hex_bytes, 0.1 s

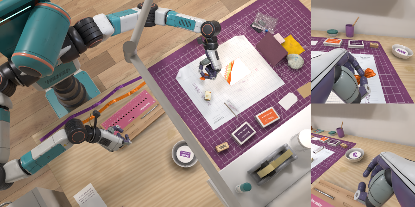R -124 1221 303, 41 77 49, 71 7 -70, 1, tips 17 33 104, 18 62 104, 6 36 87, -9 32 78, -18 32 70. L 219 1275 573, -48 72 -50, -74 -2 67, 0, tips 18 -38 104, 20 -54 103, 7 -33 75, -8 -30 68, -17 -31 61. Camera 1372, 0 94 33, 100 0 0

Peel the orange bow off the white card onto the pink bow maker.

800800800800800800FDB8008008008008008008008008008008008008008008008CB85A8C477C7CB88FFFF800800800800800800800800800800800800800800800
